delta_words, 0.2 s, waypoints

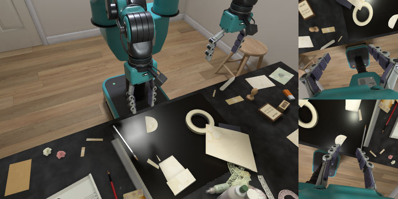R 2 469 396, 6 99 -10, -86 0 -50, 55. L 291 390 580, 0 100 0, -90 0 -44, 116. Camera 1370, 4 75 66, 100 -5 0

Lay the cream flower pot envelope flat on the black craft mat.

R right 36 down 24 near 52 tipnear 2 ccw 1 tipright 1 close 8 L right 0
